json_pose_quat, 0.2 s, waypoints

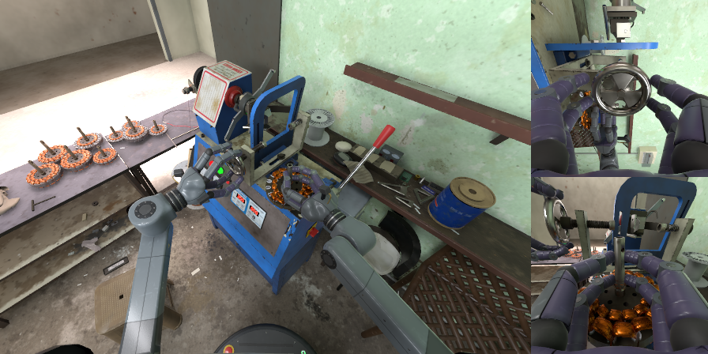R 600 -72 139, 82 58 -2, 58 -81 8, 10, tips 22 -14 175, 22 15 175, -22 15 175, -22 -15 175. L 600 106 195, 71 -71 -1, -2 -3 100, 96, tips 22 58 176, 22 -57 176, -22 -57 176, -22 57 176. Camera 129 1 684, 65 1 -76, 2 -100 0
{"right": {"position": [0.600, -0.072, 0.139], "rotation": [0.185, -0.672, -0.243, -0.675], "gripper": 0.010, "thumb": [0.022, -0.014, 0.175], "index": [0.022, 0.015, 0.175], "middle": [-0.022, 0.015, 0.175], "ring": [-0.022, -0.015, 0.175]}, "left": {"position": [0.600, 0.106, 0.195], "rotation": [0.646, 0.661, 0.259, 0.281], "gripper": 0.096, "thumb": [0.022, 0.058, 0.176], "index": [0.022, -0.057, 0.176], "middle": [-0.022, -0.057, 0.176], "ring": [-0.022, 0.057, 0.176]}}

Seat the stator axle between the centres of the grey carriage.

{"right": {"position": [0.595, -0.076, 0.160], "rotation": [0.185, -0.669, -0.244, -0.677], "gripper": 0.000, "thumb": [0.022, 0.010, 0.162], "index": [0.022, -0.020, 0.156], "middle": [-0.022, -0.020, 0.156], "ring": [-0.022, 0.019, 0.156]}, "left": {"position": [0.599, 0.106, 0.195], "rotation": [0.571, 0.701, 0.115, 0.412]}}
